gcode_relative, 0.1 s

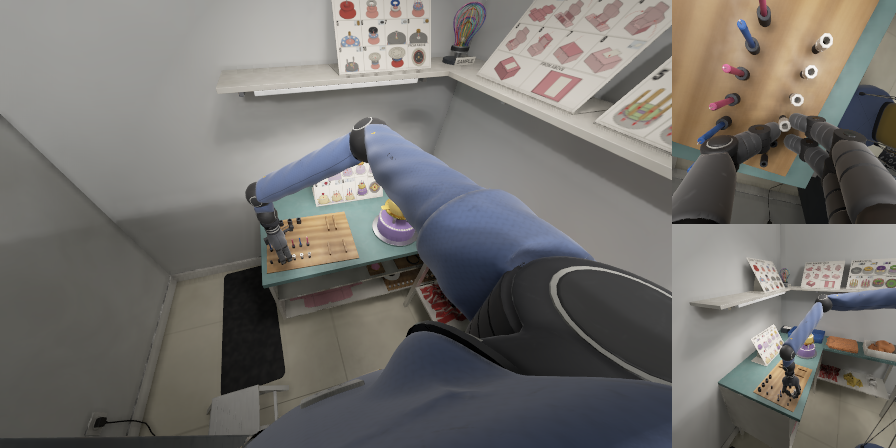R 770 -116 46, -9 -5 -99, -99 -7 10, 6, tips 0 -16 177, 15 15 179, -15 11 178. Base. Camera 129 -43 909, 60 -33 -73, -48 -88 0

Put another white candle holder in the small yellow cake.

G91 G1 X0.0 Y0.0 Z0.0 A0.0 B0.0 C0.0 S3.1
M100 (thumb) 0.0 5.0 -0.5
M100 (index) 0.0 -4.1 0.5
M100 (middle) 0.0 3.6 -1.0
